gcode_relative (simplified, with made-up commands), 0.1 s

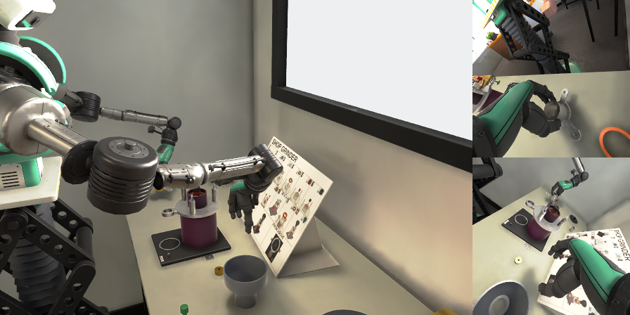R 483 -209 171, 0 0 -100, 1 100 0, 64, tips 15 7 124, 24 86 126, 6 86 125, -10 40 66, -21 39 59. L 373 375 78, 0 0 -100, 74 67 0, 36, tips 15 -21 124, 24 -72 126, 6 -72 125, -9 -41 58, -21 -40 53. Base. Camera 172 -972 651, 34 87 -35, 93 -37 -2

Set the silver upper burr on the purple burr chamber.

T1 G91 G1 X0.0 Y0.0 Z0.0 A0.0 B0.0 C0.0 S64.1
T2 G91 G1 X2.7 Y-19.0 Z13.2 A0.1 B-0.1 C3.0 S21.7
